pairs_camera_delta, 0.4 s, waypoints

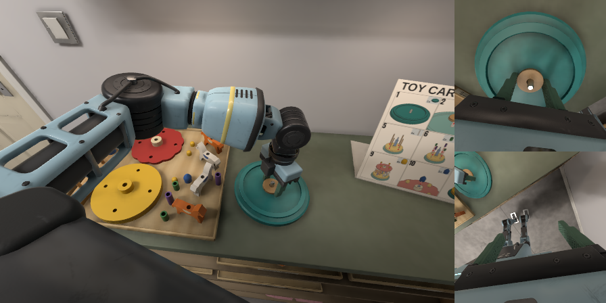R 303 82 91, 0 70 72, 92 28 -27, 110. L 132 97 539, -1 70 71, 40 66 -64, 51. Base. Head 23 46. Camera 486, 0 -70 -72

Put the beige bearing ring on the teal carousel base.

R: position x=+0 y=+0 z=+0 | L: position x=+0 y=+0 z=+0 rotation rx=-0.1 ry=+0.0 rz=+0.0 grip=+13
